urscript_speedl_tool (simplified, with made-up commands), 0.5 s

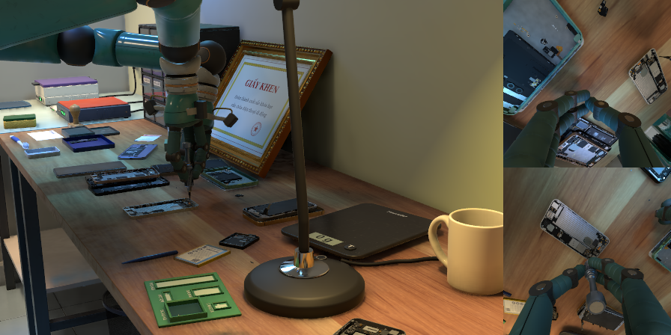R -127 318 1230, 1 100 0, 43 0 90, 4, tips 0 -10 145, 12 9 146, -12 13 146. L -137 354 1380, -20 95 -23, -34 -29 -90, 0, tips 0 6 145, 12 -4 146, -12 -3 146. Base. Camera 391, -1 25 97, 100 2 0

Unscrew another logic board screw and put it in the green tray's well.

right: speedl(in_tool([0.001, 0.007, 0.000, -0.01, 0.00, 1.95]), a=5)
right: rq_move(255)
right: set_thumb([0.000, 0.014, -0.010])
right: set_index([0.000, -0.010, -0.005])
right: set_middle([0.000, -0.009, -0.005])
left: speedl(in_tool([0.000, 0.000, 0.000, 0.00, 0.00, 0.00]), a=5)
left: rq_move(255)
left: set_thumb([0.000, 0.000, 0.000])
left: set_index([0.000, 0.000, 0.000])
left: set_middle([0.000, 0.000, 0.000])
set_base([0.000, 0.000, 0.000])
